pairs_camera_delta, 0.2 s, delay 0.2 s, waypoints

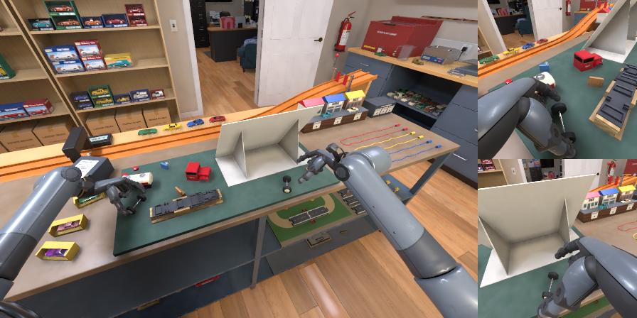R 220 38 685, -62 52 59, 26 -57 78, 59, tips 17 -4 124, 28 97 125, 6 44 75, -13 40 67. L -377 148 705, 51 74 44, -17 59 -79, 56, tips 17 4 124, 28 -94 125, 6 -44 74, -13 -40 66. Base. Camera 618, 0 -76 -65

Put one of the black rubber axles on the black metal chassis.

R: position x=+0 y=+0 z=+0 grip=-1 thumb thumb_x=+0 thumb_y=-1 thumb_z=+0 index index_x=+0 index_y=+0 index_z=+0 middle middle_x=+0 middle_y=-1 middle_z=+1 ring ring_x=+0 ring_y=+0 ring_z=+0 | L: position x=+0 y=+9 z=+8 rotation rx=+0.1 ry=-0.2 rz=-0.1 grip=-2 thumb thumb_x=+0 thumb_y=-2 thumb_z=+0 index index_x=+0 index_y=+0 index_z=+0 middle middle_x=+0 middle_y=+0 middle_z=+1 ring ring_x=+0 ring_y=+0 ring_z=+1 | base forward=+0 left=+0 turn_left=+0.0
